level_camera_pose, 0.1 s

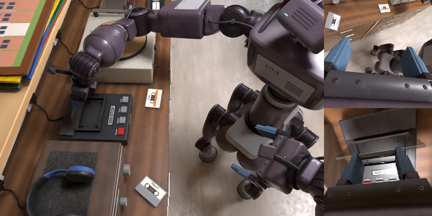R -299 721 527, -35 94 1, 3 1 100, 60. L 200 513 225, -52 58 62, 57 -31 76, 94. Camera 892, 0 83 55, 100 0 0
R425680382465594501503501600060 L550628306448558562557469576094

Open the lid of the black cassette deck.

R424680382465594501503501600055
